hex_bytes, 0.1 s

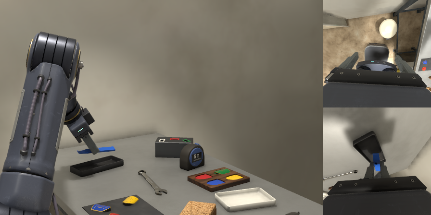R -200 397 1338, 37 83 41, -42 -25 87, 17. L -588 210 1074, 0 100 0, 95 0 30, 110. Base. Camera 464, 0 21 98, 100 2 0

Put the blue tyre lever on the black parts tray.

81F7F882682F81C727FF3800800800800800800000800800800
